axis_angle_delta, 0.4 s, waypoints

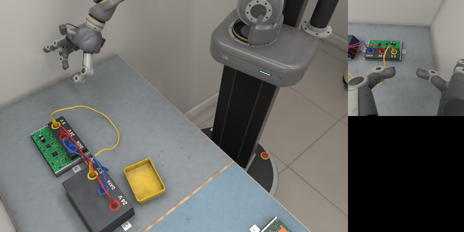R 407 -472 1015, 63 -22 -75, -33 -95 1, 47, tips 0 -36 158, 30 124 158, 0 34 160, -30 125 157. Camera 848 218 1701, -54 -34 -77, -54 84 1

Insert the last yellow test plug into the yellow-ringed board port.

position: -0.4 0.0 1.2; rotation: 0.42 0.78 -0.46 1.6; gripper: 4.8; thumb: 0.0 0.0 0.0; index: 0.0 0.1 -0.1; middle: 0.0 0.0 0.0; ring: 0.0 0.0 0.1
